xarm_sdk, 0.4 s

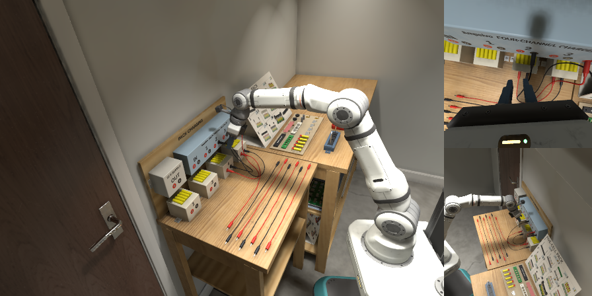R 635 -285 186, 34 -5 -94, -16 -99 0, 21. Base. Camera 454 681 821, 18 -81 -55, -98 -14 -12
arm.set_servo_cartesian([635.0, -284.9, 186.4, 179.9, -20.0, -9.0])
arm.set_gripper_position(164)
base.move(0.0, 0.0, 0.0)

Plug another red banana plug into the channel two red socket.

arm.set_servo_cartesian([626.6, -217.9, 161.6, 179.7, -20.1, 8.8])
base.move(0.1, 0.0, 0.0)
